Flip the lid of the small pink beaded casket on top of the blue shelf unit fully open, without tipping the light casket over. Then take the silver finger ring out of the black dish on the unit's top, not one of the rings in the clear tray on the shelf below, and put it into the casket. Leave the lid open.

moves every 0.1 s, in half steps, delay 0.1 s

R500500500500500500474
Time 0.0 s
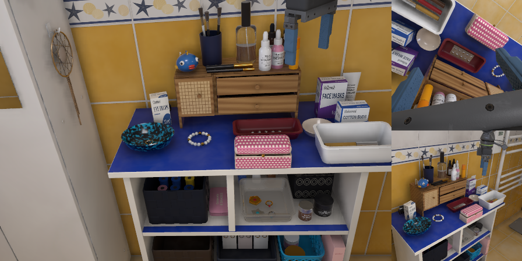C532 R551567427500600500424500435110

R491514494502492499500
R476534483505476497500
R463554476509464496500
R458564472512456495500
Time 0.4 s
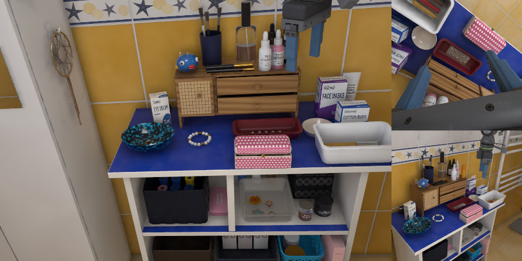C532 R547572424501600503432503427084

R454572471512454493500
R454576471512452493500
R457578474512452495500
R459578475512452495500
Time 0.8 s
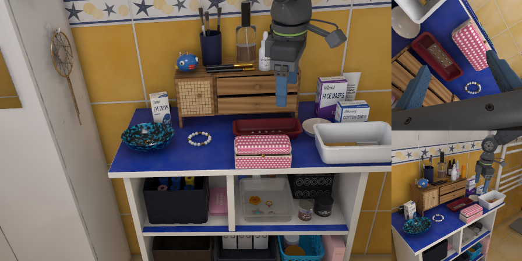C532 R538587419504599512460512409084

R466574479512456495500
R474560483509464496500
R484538490507476498500
hold
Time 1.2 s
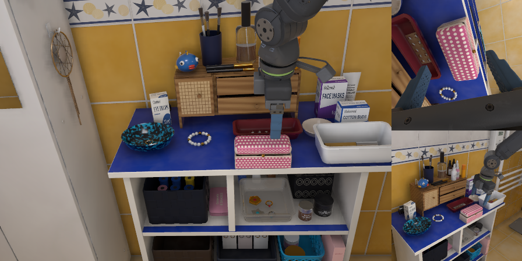C532 R531601415503598520488520403084

R498502499
R500500500
hold
R489518510
R471548523
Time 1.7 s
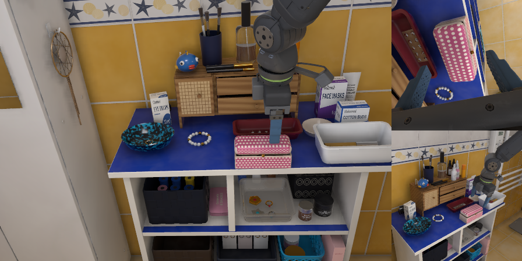C532 R531602415502598521490521403084

R470566527
R484562521
R497544512
R500530506
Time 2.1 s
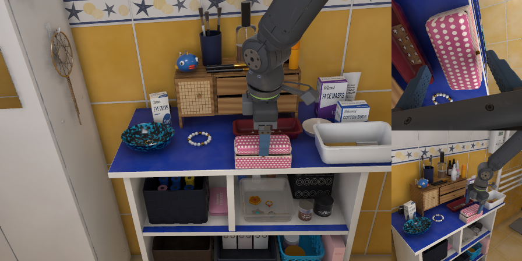C532 R526615420502598521490521403084

R501516502
hold
hold
R500498500500500500474
hold
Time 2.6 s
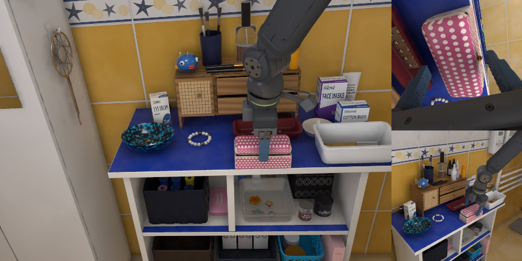C532 R526617420502598521490521403084

R500500500
hold
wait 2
R500500500500500500495
hold
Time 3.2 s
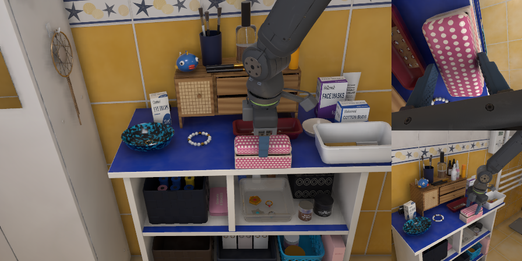C532 R526617420502598521490521403061

hold
R501498502483500502500
R501494504467500501500
R500492506458500503500
R498492506460500504500
